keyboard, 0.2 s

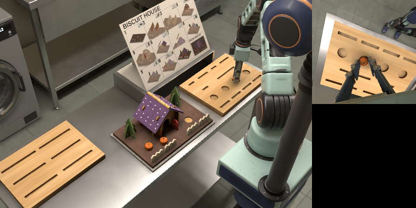R 365 1148 1351, -1 100 0, -15 0 -99, 31. Base. Camera 1196, 0 70 71, 100 0 0

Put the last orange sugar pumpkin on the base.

> r9 x3
